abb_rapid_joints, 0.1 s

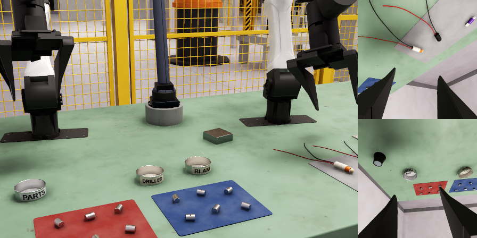R joints 5 -37 125 61 87 -11, 251 -284 151, 50 9 -86, -27 96 -5, 75. L joints 6 -23 126 47 88 -40, 324 296 124, 50 -8 -86, 65 70 31, 75. Camera 1028 -166 337, -93 19 -31, 20 98 0
T_ROB_R: MoveAbsJ [4.9,-36.8,125.1,61.3,87.3,-10.7], vmax, fine, tool0;
T_ROB_R: g_MoveTo 75.0;
T_ROB_L: MoveAbsJ [5.9,-23.3,125.9,46.9,88.2,-40.4], vmax, fine, tool0;
T_ROB_L: g_MoveTo 75.0;

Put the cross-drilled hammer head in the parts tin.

T_ROB_R: MoveAbsJ [6.8,-28.8,123.6,55.0,85.4,-12.3], vmax, fine, tool0;
T_ROB_R: g_MoveTo 60.8;
